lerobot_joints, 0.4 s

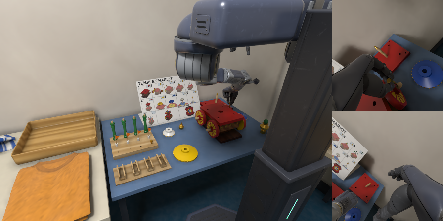R joints 64 80 -55 96 72 -90 14, 513 -322 403, 0 0 -100, 99 17 0, 96, tips 15 -12 123, 21 106 124, 4 106 125, -13 107 122, -28 104 102. L joints -43 66 -79 28 33 -57 73, 477 -290 92, 0 -1 -100, -97 25 0, 4, tips 15 -36 124, 24 -54 126, 7 -55 125, -10 -43 56, -22 -42 51. Torso joints 659. Base. Camera -343 458 625, 82 -30 -49, -35 -94 -2
{"right_j1.pos": 64.1, "right_j2.pos": 80.0, "right_j3.pos": -55.0, "right_j4.pos": 96.5, "right_j5.pos": 72.2, "right_j6.pos": -89.7, "right_j7.pos": 13.7, "right_grip.pos": 100, "right_thumb_x.pos": 15.0, "right_thumb_y.pos": -12.1, "right_thumb_z.pos": 123.1, "right_index_x.pos": 21.1, "right_index_y.pos": 105.7, "right_index_z.pos": 124.2, "right_middle_x.pos": 4.0, "right_middle_y.pos": 106.3, "right_middle_z.pos": 125.3, "right_ring_x.pos": -12.5, "right_ring_y.pos": 106.7, "right_ring_z.pos": 121.6, "right_little_x.pos": -28.1, "right_little_y.pos": 104.4, "right_little_z.pos": 102.2, "left_j1.pos": -42.9, "left_j2.pos": 66.4, "left_j3.pos": -79.3, "left_j4.pos": 28.0, "left_j5.pos": 32.5, "left_j6.pos": -57.1, "left_j7.pos": 73.0, "left_grip.pos": 4, "left_thumb_x.pos": 15.2, "left_thumb_y.pos": -35.9, "left_thumb_z.pos": 124.4, "left_index_x.pos": 24.0, "left_index_y.pos": -54.4, "left_index_z.pos": 125.5, "left_middle_x.pos": 6.6, "left_middle_y.pos": -54.9, "left_middle_z.pos": 125.5, "left_ring_x.pos": -10.0, "left_ring_y.pos": -43.1, "left_ring_z.pos": 55.6, "left_little_x.pos": -21.7, "left_little_y.pos": -41.9, "left_little_z.pos": 50.6, "t1.pos": 658.7, "forward.pos": 0.0, "left.pos": 0.0, "turn_left.pos": 0.0}

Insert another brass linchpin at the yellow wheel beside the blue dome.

{"right_j1.pos": 64.1, "right_j2.pos": 80.0, "right_j3.pos": -55.0, "right_j4.pos": 96.5, "right_j5.pos": 72.3, "right_j6.pos": -89.7, "right_j7.pos": 13.6, "right_grip.pos": 100, "right_thumb_x.pos": 14.9, "right_thumb_y.pos": -12.0, "right_thumb_z.pos": 123.1, "right_index_x.pos": 21.1, "right_index_y.pos": 105.6, "right_index_z.pos": 124.3, "right_middle_x.pos": 3.9, "right_middle_y.pos": 106.3, "right_middle_z.pos": 125.3, "right_ring_x.pos": -12.6, "right_ring_y.pos": 106.7, "right_ring_z.pos": 121.6, "right_little_x.pos": -28.2, "right_little_y.pos": 104.3, "right_little_z.pos": 102.2, "left_j1.pos": -40.5, "left_j2.pos": 64.9, "left_j3.pos": -80.0, "left_j4.pos": 31.1, "left_j5.pos": 31.0, "left_j6.pos": -56.3, "left_j7.pos": 75.0, "left_grip.pos": 0, "left_thumb_x.pos": 16.2, "left_thumb_y.pos": -52.5, "left_thumb_z.pos": 118.4, "left_index_x.pos": 21.1, "left_index_y.pos": -45.3, "left_index_z.pos": 122.1, "left_middle_x.pos": 6.0, "left_middle_y.pos": -46.6, "left_middle_z.pos": 121.3, "left_ring_x.pos": -10.1, "left_ring_y.pos": -43.3, "left_ring_z.pos": 55.4, "left_little_x.pos": -21.3, "left_little_y.pos": -41.9, "left_little_z.pos": 50.6, "t1.pos": 658.7, "forward.pos": 0.0, "left.pos": 0.0, "turn_left.pos": 0.0}
